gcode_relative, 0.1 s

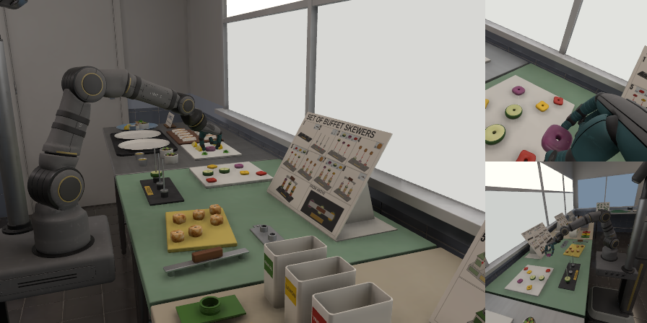R 532 277 147, 2 43 -90, 100 -3 1, 19, tips 13 18 104, 13 62 105, 6 37 58. Base. Camera 148 -1118 473, 33 91 -25, 94 -34 -1

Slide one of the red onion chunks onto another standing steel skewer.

G91 G1 X-6.2 Y-1.2 Z3.4 A0.0 B0.0 C0.0 S4.4
